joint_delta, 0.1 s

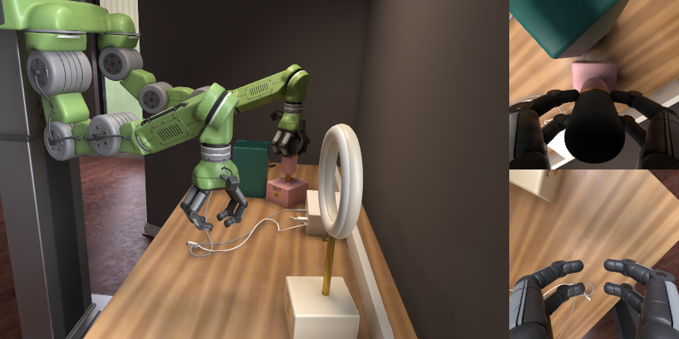R joints 27 9 82 24 115 153 -126, 515 -420 909, 0 0 -100, -82 -57 0, 26, tips 18 -21 130, 18 21 131, -18 21 131, -18 -21 131. L joints -7 50 28 36 119 150 -5, 674 123 921, 0 0 -100, 65 76 0, 38, tips 19 27 131, 18 -27 131, -18 -25 131, -18 25 131. Torso joints 608. Base. Camera 648 -1212 1292, -6 95 -30, 100 8 4

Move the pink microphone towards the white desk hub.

R500498502500500501499501t500499500i500500500m500500500r500500500 L500498507498496505495485t500479487i500531482m500529482r500471482 B500500500
